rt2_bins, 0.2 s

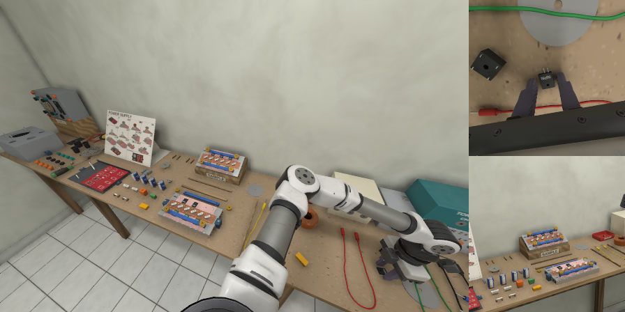R 318 -562 14, 0 0 -100, -90 43 0, 31. Base. Camera 255 -22 637, 78 -21 -59, -25 -97 0

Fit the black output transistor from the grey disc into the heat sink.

0 128 128 128 128 128 128 255 128 128 128
